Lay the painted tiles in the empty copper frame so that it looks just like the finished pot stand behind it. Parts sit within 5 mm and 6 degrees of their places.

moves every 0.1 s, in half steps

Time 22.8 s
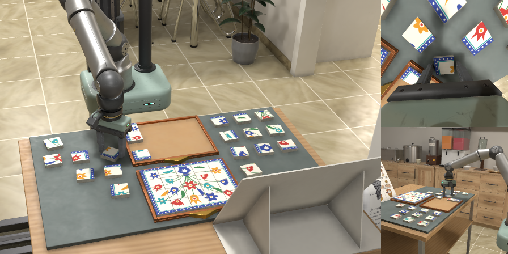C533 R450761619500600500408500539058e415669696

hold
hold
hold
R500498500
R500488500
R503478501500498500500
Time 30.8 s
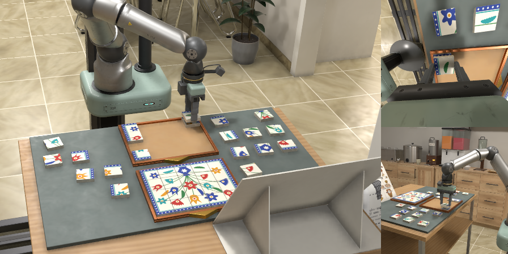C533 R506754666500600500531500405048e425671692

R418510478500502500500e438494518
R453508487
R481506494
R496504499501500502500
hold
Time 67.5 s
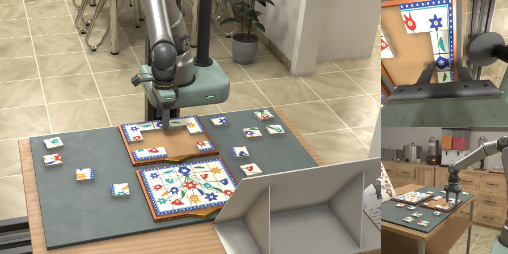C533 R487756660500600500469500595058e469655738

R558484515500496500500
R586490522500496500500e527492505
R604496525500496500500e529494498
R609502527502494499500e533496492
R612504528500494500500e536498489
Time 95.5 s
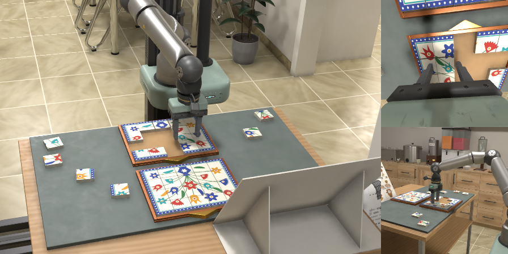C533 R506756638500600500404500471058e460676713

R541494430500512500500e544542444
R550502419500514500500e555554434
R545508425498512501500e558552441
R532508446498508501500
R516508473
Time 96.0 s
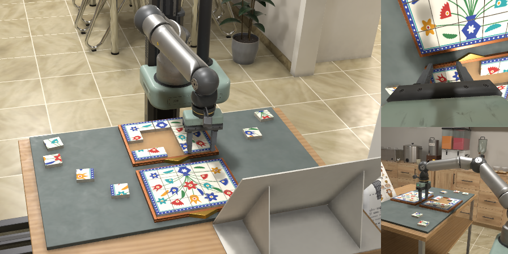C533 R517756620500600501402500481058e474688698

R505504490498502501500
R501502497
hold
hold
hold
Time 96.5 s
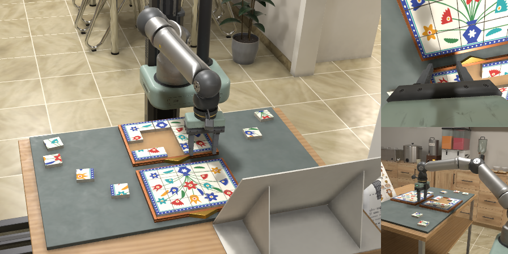C533 R518757618500600500402500482058e475689698

B500497500
B500490500
B500479500
B500468500
B500459500
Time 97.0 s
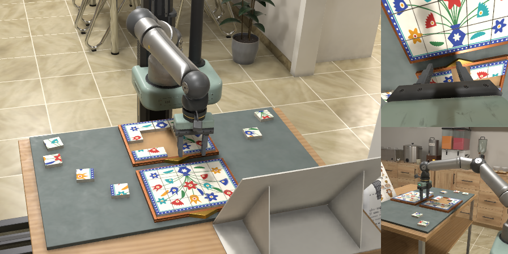C533 R507757615500600500402499482058e467689695

B500451500
B500445500
B500440500
B500436500
B500434500
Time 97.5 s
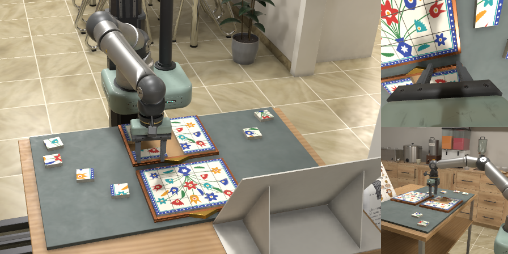C533 R476757605500600500402500482058e437689686

B500435501
B500438501
B500442500
B500447500
B500454500
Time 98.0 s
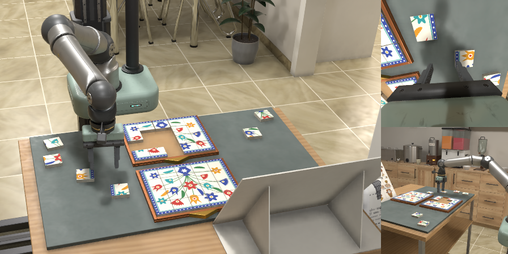C533 R445757595500600500402500481058e405689675

B500462500
B500472500
B500482500
B500493500
hold
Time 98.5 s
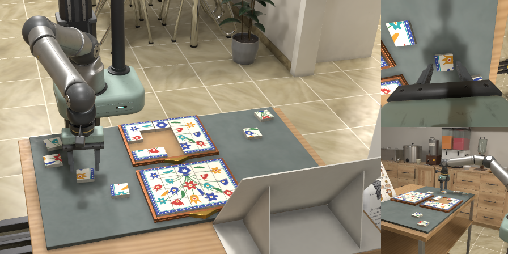C533 R435757592500600500402500481058e392689671

hold
hold
hold
R497512499
R496524499
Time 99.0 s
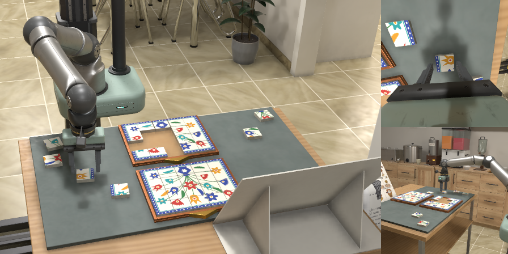C533 R435759592500600500402500481058e392689671

R496522499
R498512501
R500506500
R500502500500500500480
hold
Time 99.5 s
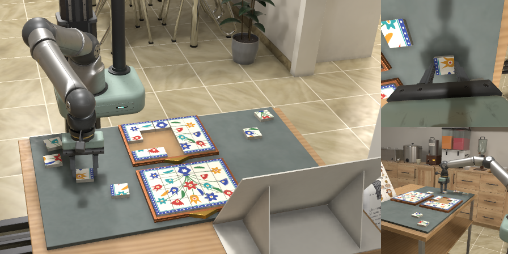C533 R434761592500600500402500481048e391690671

R500500500
hold
R500498500
R500490500
R503478501500502500500
R515466507500510500500
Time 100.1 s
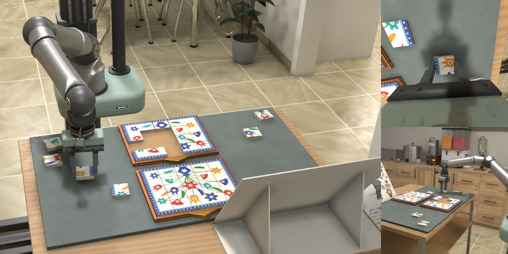C533 R435758592500600500401500483048e392689671

R531462517500520500500
R560472532500540500500
R589486547500560500500e541470513
R607494557500570500500e551470514
R614498559500576500500e560472515
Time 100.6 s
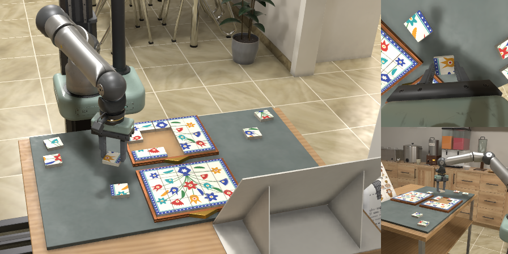C533 R457753604499600500406500533048e401681675

R617500560500578500500
R614502559499578498500
R612504560499578498500
R610508559500576500500e570494513
R594510550500564500500
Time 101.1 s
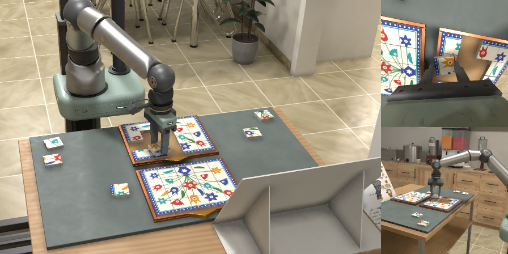C533 R488754620499600500451500587048e421676679

R572510536499550498500
R543508521499530498500
R518506509500512500500
R503502501500504500500
hold
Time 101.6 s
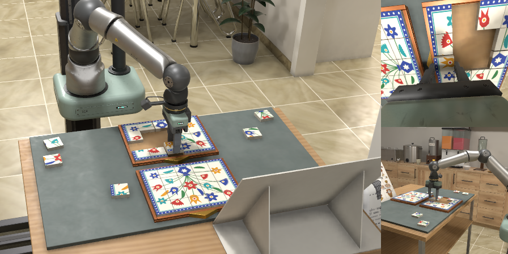C533 R496756624500600500469500595048e429676681

hold
hold
hold
R503498501
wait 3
R500502500
R500506500
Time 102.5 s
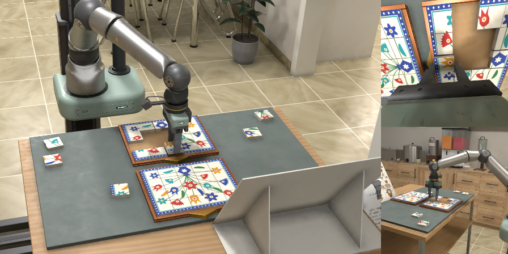C533 R496756624500600500469500595048e429676681

R498508501
R500508500
R500510500
R500510500
R500510500
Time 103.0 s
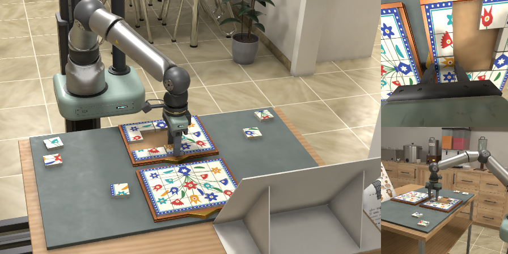C533 R496759624500600500469500595048e429677680

R502508499
R502506499
hold
hold
R500500500500500500510
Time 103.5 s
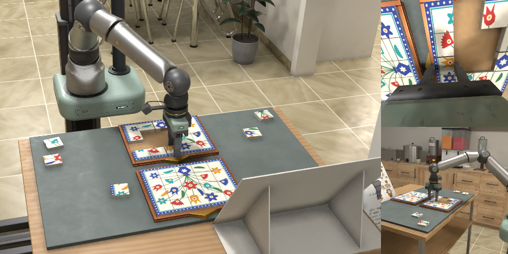C533 R497760624500600500469500595050e429677680

hold
hold
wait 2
R500494500
R497486499
R492480490500492500500
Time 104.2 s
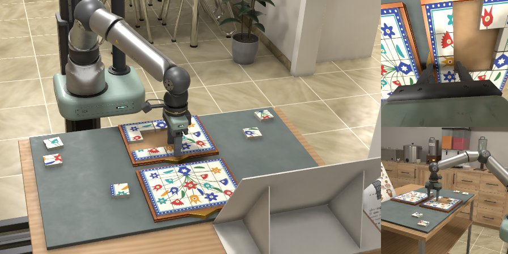C533 R496758624500600500468500595058e429677680

R482478474500478500500
R466484451500458500500e475522477
R448490431500440500500
R436496416500428500500
R435498413500422500500
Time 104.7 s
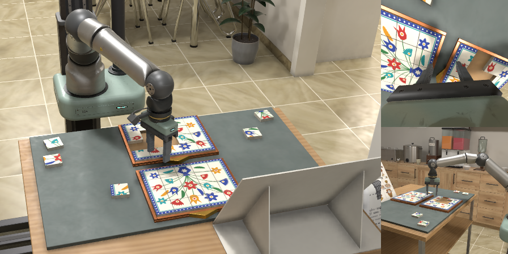C533 R483754607500600499425500567058e423683674

R432502410501420502500
R433502411501420502500
R435504413500420500500
R438506414500422500500
R450508431498438501500
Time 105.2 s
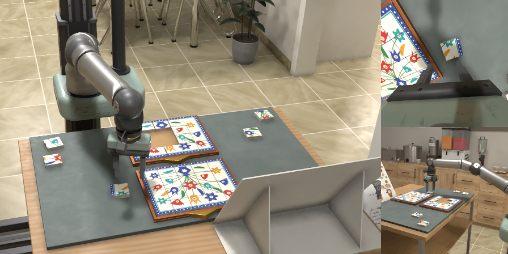C533 R465755583500600500400500499058e424702664

R464508447498454501500
R475504464498468501500
R488506483501482502500
R495500493
Re508506499
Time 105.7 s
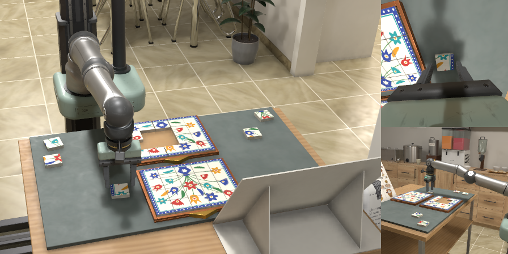C533 R461756576500600501402500479058e435716661

R497500499498500501500e496504501
hold
hold
hold
hold
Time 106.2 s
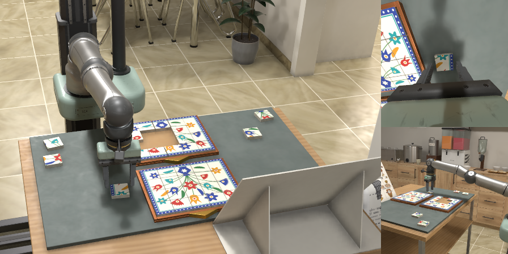C533 R460757576500600500402500479058e435717661

hold
R502502499e509508501
Re509510501
hold
hold
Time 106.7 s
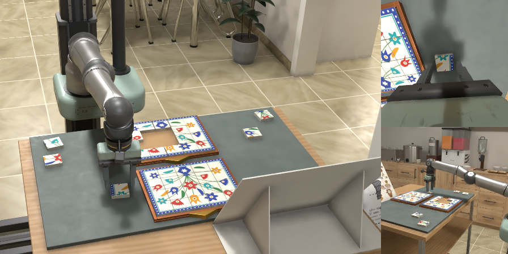C533 R461757576500600500402500479058e436718661

R500512500e467480497
R500524500e450470496
R496520499e468482499
R500514500e487494500
R500506500e494498502
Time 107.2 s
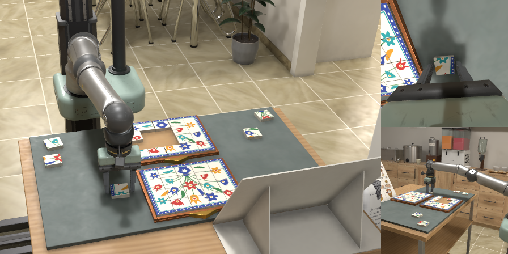C533 R460761576500600500402499478058e429714660

R500500500500500500480
hold
hold
hold
hold
R500490500
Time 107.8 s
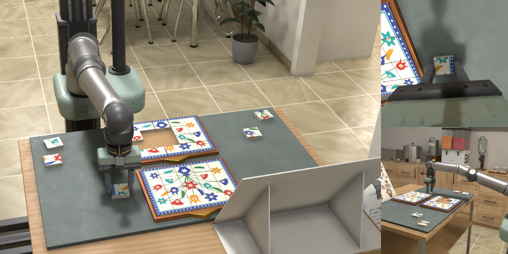C533 R460761576500600500402500478048e430714660

R501478502
R503468516
R504462530
R507470549499498498500
R512488564499496498500
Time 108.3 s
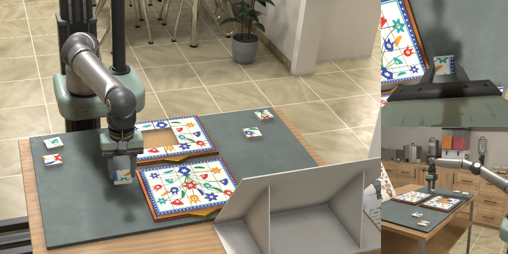C533 R462754584500600499403499477048e421701663

R511492573502496499500
R514496593502494499500e441428538
R517502615502494499500e441422549
R519504625500494500500e454424555
R520508622502494499500
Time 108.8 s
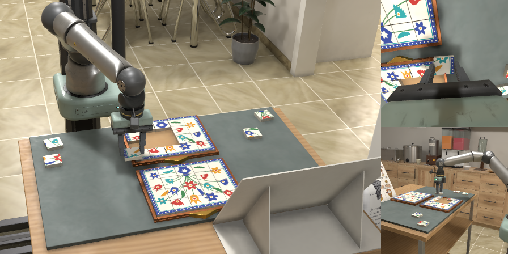C533 R466754613500600499404499473048e405679676

R516510605502494499500
R514510582502494499500
R509510550
R505506521
R502502506
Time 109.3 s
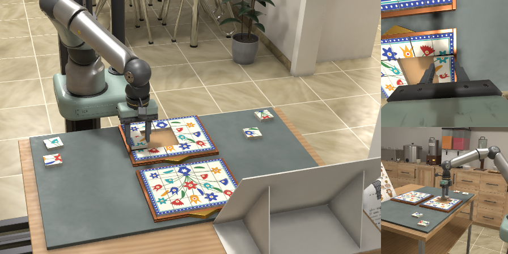C533 R469756629500600500405500470048e403670684

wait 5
R500498500
hold
hold
hold
R500504500
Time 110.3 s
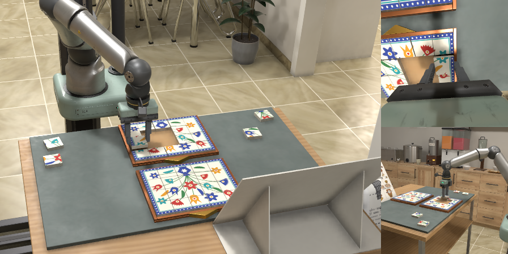C533 R469756629500600500405500470048e403670685

R500510500
R500514500
R500514500
R497512499
R497510499e495508493
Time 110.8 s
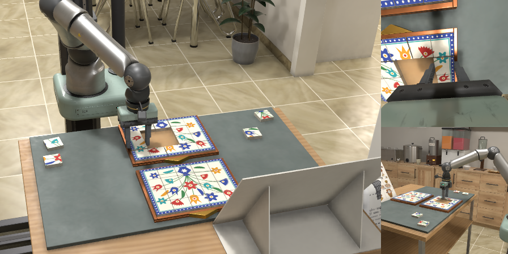C533 R469759628500600500405500470048e403671684

hold
hold
R500502500500500500510
hold
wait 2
R500498500
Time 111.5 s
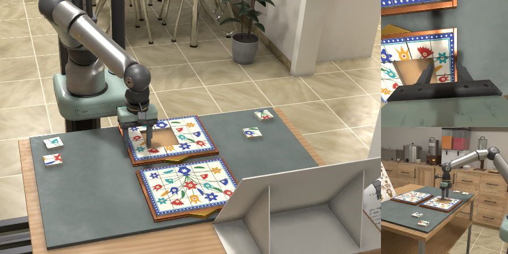C533 R469760628500600500405500470058e402672683

R498492501
R496486501
R485480501
R468478499500498500500
R436484499500494500500
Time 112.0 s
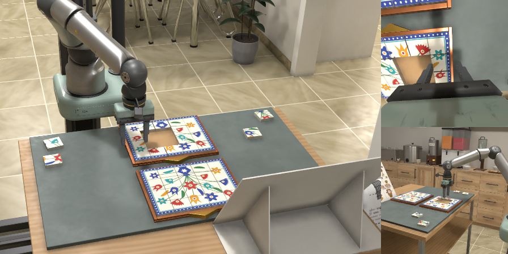C533 R465756628500600499405500469058e400669686

R409492500500492500500e443482531
R391494503500492500500e434484536
R382498503501492502500e434484542
R380500502501492502500e439488543
R381502500500490500500e441492542
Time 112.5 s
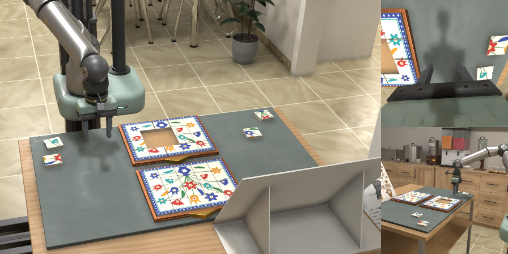C533 R435754629500600499408499462058e383665696

R382504502500490500500e442496540
R386506502500492500500
R403506501500494500500
R424508501501494502500
R456506501
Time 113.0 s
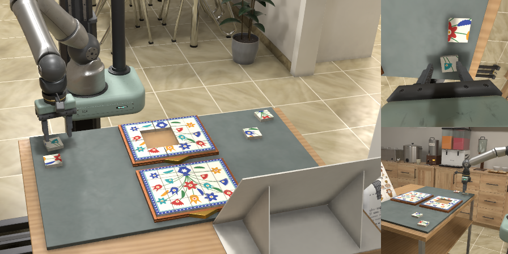C533 R407756630500600499411500454058e370664706

R483504500
R496502499
hold
hold
hold
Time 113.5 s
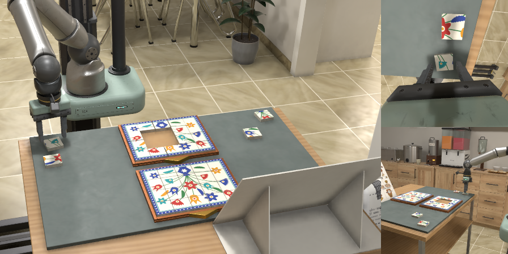C533 R404757630499600499411499454058e369664706

R502512499
R502524499
R500522500
R498512501e490510495
R500506500e490508497
